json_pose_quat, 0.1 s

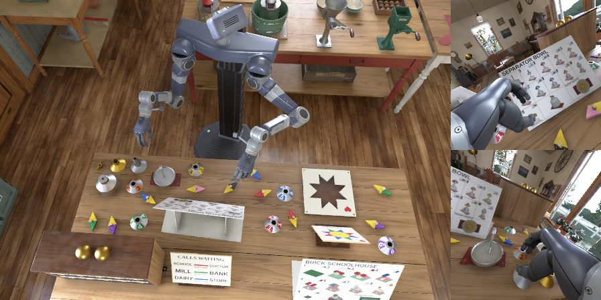R 532 -256 200, 33 24 -91, 94 -10 32, 32, tips 15 23 125, 24 70 126, 6 70 125, -10 41 66, -21 39 60. L 577 256 223, 33 -25 -91, -95 -8 -32, 32, tips 15 -23 124, 23 -71 125, 6 -70 125, -10 -40 67, -21 -39 60. Base. Camera 1219 437 1664, -46 -17 -87, -33 95 -1
{"right": {"position": [0.532, -0.256, 0.200], "rotation": [0.029, 0.711, 0.671, 0.208], "gripper": 0.032, "thumb": [0.015, 0.023, 0.125], "index": [0.024, 0.070, 0.126], "middle": [0.006, 0.070, 0.125], "ring": [-0.010, 0.041, 0.066], "little": [-0.021, 0.039, 0.060]}, "left": {"position": [0.577, 0.256, 0.223], "rotation": [0.023, -0.706, 0.676, -0.209], "gripper": 0.032, "thumb": [0.015, -0.023, 0.124], "index": [0.023, -0.071, 0.125], "middle": [0.006, -0.070, 0.125], "ring": [-0.010, -0.040, 0.067], "little": [-0.021, -0.039, 0.060]}, "base": [0.000, 0.000, 0.000]}

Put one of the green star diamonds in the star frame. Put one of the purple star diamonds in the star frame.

{"right": {"position": [0.532, -0.257, 0.200], "rotation": [0.028, 0.711, 0.671, 0.208], "index": [0.024, 0.071, 0.125]}, "left": {"position": [0.577, 0.255, 0.223], "rotation": [0.024, -0.706, 0.677, -0.208], "gripper": 0.033}, "base": [0.017, -0.048, 0.023]}
